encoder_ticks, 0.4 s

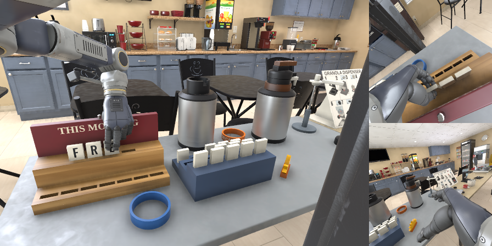R joints 29 -22 46 125 87 -87 -16, 298 -304 1049, 52 62 -58, 85 -45 28, 96, tips 15 -12 123, 21 106 124, 4 106 125, -13 107 122, -28 104 102. L joints 68 69 -104 75 87 -94 -137, 367 395 874, 12 18 -98, 84 51 20, 8, tips 16 -34 124, 24 -57 125, 6 -57 125, -10 -43 56, -22 -42 51. Torso joints 666. Base. Camera -141 107 1173, 91 14 -39, 16 -99 2
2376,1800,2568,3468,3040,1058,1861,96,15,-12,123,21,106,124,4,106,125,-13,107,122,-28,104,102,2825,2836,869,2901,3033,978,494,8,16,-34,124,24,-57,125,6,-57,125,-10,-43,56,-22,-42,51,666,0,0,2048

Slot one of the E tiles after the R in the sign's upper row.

2376,1801,2570,3470,3040,1056,1863,96,15,-12,123,21,106,124,4,106,125,-13,107,122,-28,104,102,2856,2847,845,2964,3004,1027,530,11,16,-32,124,24,-59,125,6,-60,125,-10,-42,56,-21,-42,51,665,0,0,2048
